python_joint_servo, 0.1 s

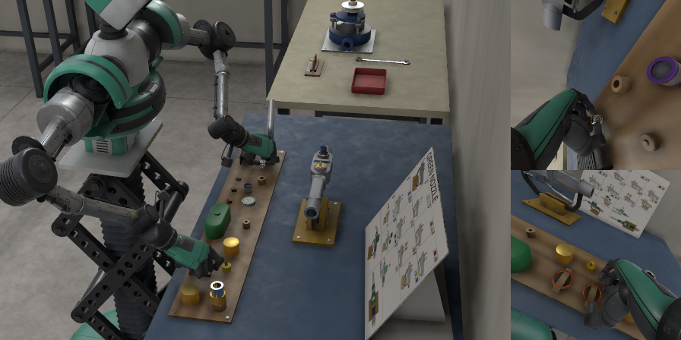R joints 61 93 -117 134 -14 -30 108, 274 -254 826, 1 25 -97, 100 1 1, 28, tips 16 17 106, 16 76 107, 6 44 74, -10 40 66, -21 39 60. L joints 51 61 -101 127 2 -94 82, 324 274 816, -4 50 -86, -99 -12 -2, 5, tips 18 -32 106, 18 -59 108, 6 -44 72, -10 -41 64, -21 -39 57. Torso joints 328. Base. Camera 731 -1568 1969, -19 83 -53, 98 21 -3
right.servo_j([1.067, 1.626, -2.045, 2.343, -0.248, -0.520, 1.883])
right.gripper.move(0.028)
right.move_thumb(0.016, 0.017, 0.106)
right.move_index(0.016, 0.076, 0.107)
right.move_middle(0.006, 0.044, 0.074)
right.move_ring(-0.010, 0.040, 0.066)
right.move_little(-0.021, 0.039, 0.060)
left.servo_j([0.886, 1.059, -1.756, 2.209, 0.028, -1.636, 1.429])
left.gripper.move(0.005)
left.move_thumb(0.018, -0.032, 0.106)
left.move_index(0.018, -0.059, 0.108)
left.move_middle(0.006, -0.044, 0.072)
left.move_ring(-0.010, -0.041, 0.064)
left.move_little(-0.021, -0.039, 0.057)
torso.move(0.328)
base.move(0.000, 0.000, 0.000)

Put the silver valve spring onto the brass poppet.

right.servo_j([1.067, 1.626, -2.045, 2.342, -0.248, -0.519, 1.883])
right.move_index(0.016, 0.077, 0.107)
right.move_middle(0.007, 0.043, 0.074)
left.servo_j([0.923, 1.069, -1.731, 2.262, 0.053, -1.647, 1.358])
left.gripper.move(0.000)
left.move_thumb(0.018, -0.035, 0.105)
left.move_index(0.019, -0.054, 0.106)
left.move_middle(0.006, -0.044, 0.069)
left.move_ring(-0.010, -0.041, 0.061)
left.move_little(-0.020, -0.040, 0.055)
